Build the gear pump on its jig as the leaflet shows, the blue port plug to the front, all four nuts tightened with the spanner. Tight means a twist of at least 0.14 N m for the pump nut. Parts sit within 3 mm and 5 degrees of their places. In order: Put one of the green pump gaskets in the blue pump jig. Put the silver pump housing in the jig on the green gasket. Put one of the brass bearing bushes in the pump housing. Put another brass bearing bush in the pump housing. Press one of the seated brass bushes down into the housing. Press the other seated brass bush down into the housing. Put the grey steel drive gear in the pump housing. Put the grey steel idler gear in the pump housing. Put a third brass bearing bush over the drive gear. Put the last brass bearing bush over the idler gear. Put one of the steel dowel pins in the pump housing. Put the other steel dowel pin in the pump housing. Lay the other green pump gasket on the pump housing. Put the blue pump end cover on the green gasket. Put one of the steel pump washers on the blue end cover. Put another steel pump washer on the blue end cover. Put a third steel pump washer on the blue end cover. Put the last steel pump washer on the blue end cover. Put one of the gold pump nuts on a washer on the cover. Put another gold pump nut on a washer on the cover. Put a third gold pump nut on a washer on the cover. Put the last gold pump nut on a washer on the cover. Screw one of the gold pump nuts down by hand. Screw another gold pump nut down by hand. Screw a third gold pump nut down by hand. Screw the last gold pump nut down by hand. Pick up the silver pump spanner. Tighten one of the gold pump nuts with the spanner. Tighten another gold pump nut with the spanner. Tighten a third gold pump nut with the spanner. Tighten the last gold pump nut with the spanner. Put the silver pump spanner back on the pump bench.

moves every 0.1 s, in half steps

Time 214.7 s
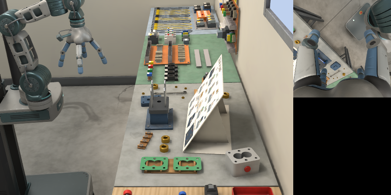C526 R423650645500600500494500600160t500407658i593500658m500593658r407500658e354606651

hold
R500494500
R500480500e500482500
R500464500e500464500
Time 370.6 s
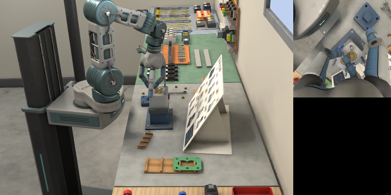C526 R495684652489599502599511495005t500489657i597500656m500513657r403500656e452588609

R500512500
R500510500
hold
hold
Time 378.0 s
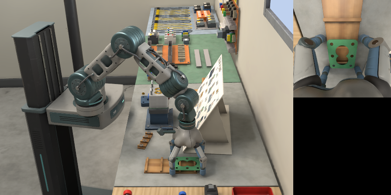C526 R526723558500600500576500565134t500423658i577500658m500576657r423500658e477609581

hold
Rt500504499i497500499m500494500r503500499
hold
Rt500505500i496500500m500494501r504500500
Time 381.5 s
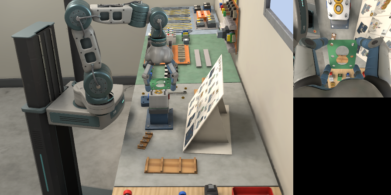C526 R504663614500600499568499426113t500434657i566500657m500567657r434500657e433589603

R498514627
R499522629
R494530624503500501500
R492536612
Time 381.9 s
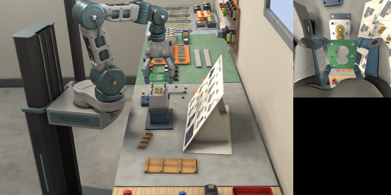C526 R503668641499600499566499425113t500434657i566500657m500567657r434500657e442589604

R491542586
R491546560
R494542531
R496536511
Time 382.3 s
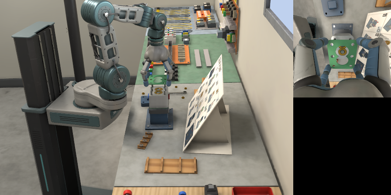C526 R502677651499600499566500425113t500434657i566500657m500567657r434500657e450589608

R498520501
R500506500
hold
hold
R502506499
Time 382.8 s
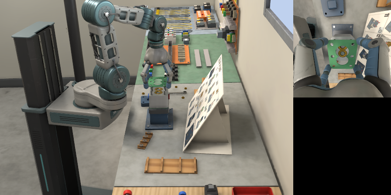C526 R502679651499600500566500425113t500434657i566500657m500567657r434500657e450588608

R502512499
R500516500
R500516500
R500516500
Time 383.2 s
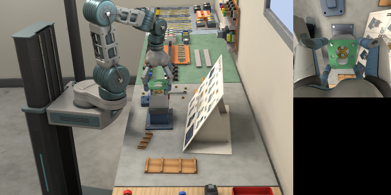C526 R502682651499600500566500425113t500434657i566500657m500567657r434500657e452588609

R500516500
R500518500
R500518500
R500518500
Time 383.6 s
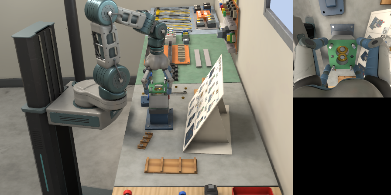C526 R502686651499600500566500425113t500434657i566500657m500567657r434500657e453588610

R500516500
hold
R500502500
hold
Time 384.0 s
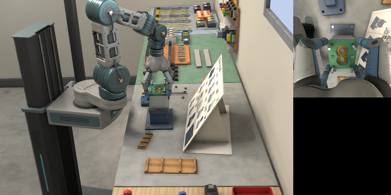C526 R502688651499600500566500425113t500434657i566500657m500567657r434500657e454588611

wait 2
Rt500502500i497500500m500497500r503500500
Rt500499500i501500500m500501500r499500500
Rt500497500i503500500m500502500r497500500
Rt500496500i504500500m500504500r496500500
Rt500492500i507500500m500508500r493500500
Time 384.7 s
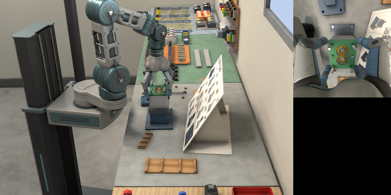C526 R502688651499600500566500425118t500432657i569500657m500569657r431500657e454588611

Rt500494500i505500500m500505500r495500500
Rt500497500
hold
hold
R500482500t500497500i503500500m500503500r497500500
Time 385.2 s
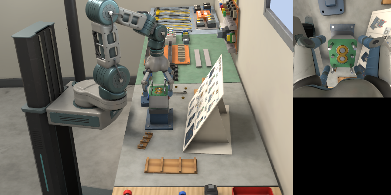C526 R502688651499600500566500425129t500426657i573500657m500574657r427500657e454588611

R500462500
R500444500
R498434505
R495438528500498500500
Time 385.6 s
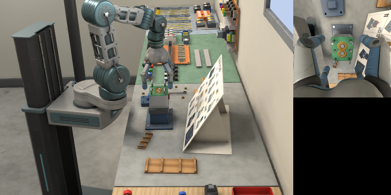C526 R502677652500600500566500425134t500423657i576500657m500576657r424500657e450589608

R490452557
R484476590500498500500
R479500609501496502500
R476528612501496502500
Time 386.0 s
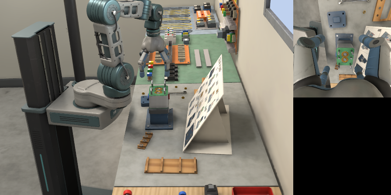C526 R499671669500600500568500427134t500423657i576500657m500576657r424500657e457588613

R478552607500496500500
R481574593500494500500
R485592576
R489606555502496499500
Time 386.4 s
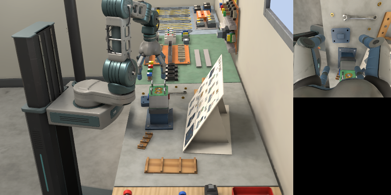C526 R494686689499600499570500429134t500423657i576500657m500576657r424500657e467588631

R492610538
R496598521504496498500
R498582510
R499562503
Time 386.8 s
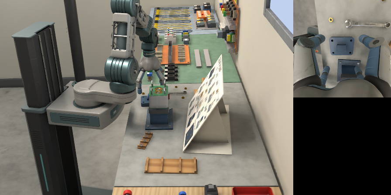C526 R493706695500600500572500431134t500423657i576500657m500576657r424500657e473592647

R500542500
R501520497
Re497514493
Re493512488
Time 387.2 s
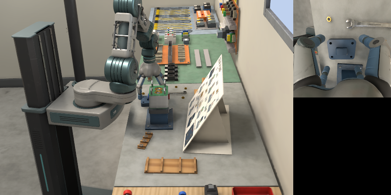C526 R493712695500600500572500431134t500423657i576500657m500576657r424500657e475593650

R500500500
hold
hold
hold
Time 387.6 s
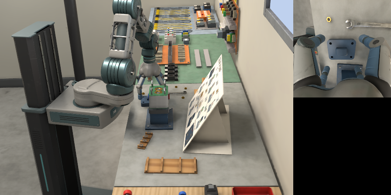C526 R493712695500600500572500431134t500423657i576500657m500576657r424500657e474595649

hold
hold
R499500498
hold
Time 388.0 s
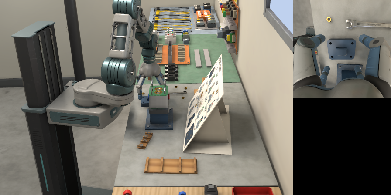C526 R493712695500600500572500431134t500423657i576500657m500576657r424500657e474594649

hold
hold
R500512500
R498528501
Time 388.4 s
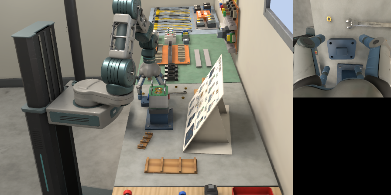C526 R493713695500600500572500431134t500423657i576500657m500576657r424500657e474595649

R498540501498498501500
R498544501
R498536501
R500526500
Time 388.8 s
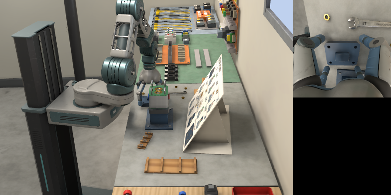C526 R493722695500600499573500431134t500423657i576500657m500576657r424500657e477598656

R500512500
R500504500
hold
hold
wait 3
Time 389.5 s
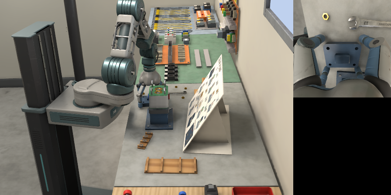C526 R493723695500600500573500431134t500423657i576500657m500576657r424500657e477599657

R501500502
hold
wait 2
Rt500513500i487500500m500488500r512500500
hold
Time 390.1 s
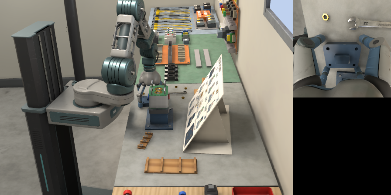C526 R493723695500600500573500431129t500426657i574500657m500574657r426500657e477599657

Rt500511500i489500500m500488500r511500500
Rt500508500i488500500m500487500r513500500
Rt500519499i472500498m500471498r530500498
Rt500529496i457500492m500456492r544500492
Rt500525498i461500494m500460494r540500494
Rt500522498i466500495m500465495r535500495
Rt500519499i470500497m500469497r531500497
Rt500517499i473500497m500472497r528500497
Rt500516500i475500498m500474498r526500498
R500490500t500515499i477500498m500475498r525500498
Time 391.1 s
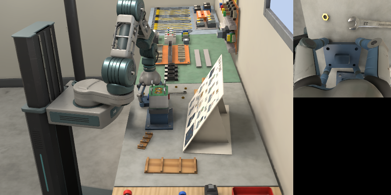C526 R493723695500600500573500431111t500436657i565500658m500566657r434500658e477599657

R500472500500498500500m500476498r524500498
R502444499500490500500i476500498m500475498r525500498
R501418497500476500500
R501402493500462500500
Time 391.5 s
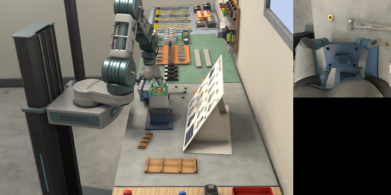C526 R493713695500600500578500438111t500436657i565500658m500566657r434500658e474595650

R502394488500454500500
R504392483500448500500
R507396475500444500500
R507402466500442500500
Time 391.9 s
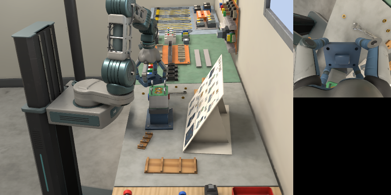C526 R494691691500600500596500471111t500436657i565500658m500566657r434500658e468589634

R508406457498442501500
R510412448498442501500
R514422437500442500500
R517434423500442500500
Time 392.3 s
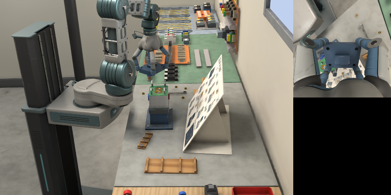C526 R496672681500600501599500514111t500436657i565500658m500566657r434500658e462587620

R519448411497442499500
R518468405497446499500
R519492403498450501500
R519514411498456501500
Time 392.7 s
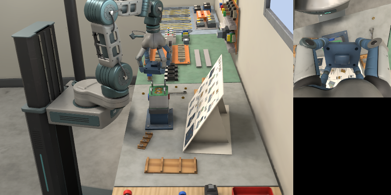C526 R500666661500600500585500552111t500436657i565500658m500566657r434500658e452588608

R514534435499466498500
R508542464499478498500
R504536485
R501524497498498501500
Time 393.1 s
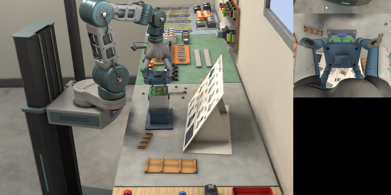C526 R502674651500600501574499567111t500436657i565500658m500566657r434500658e449588607

hold
hold
hold
hold
R500500500
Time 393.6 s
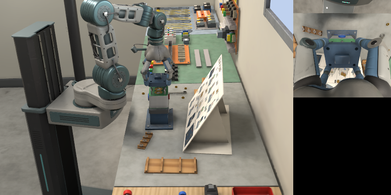C526 R502675651500600500574500567111t500436657i565500658m500566657r434500658e449588607

R499504498
R499508498
R500508500
R500508500
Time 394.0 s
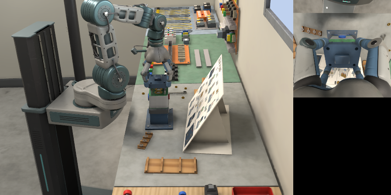C526 R502677651500600500574500567111t500436657i565500658m500566657r434500658e450588608

R500508500501500497500
R500508500
R500508500
R500508500
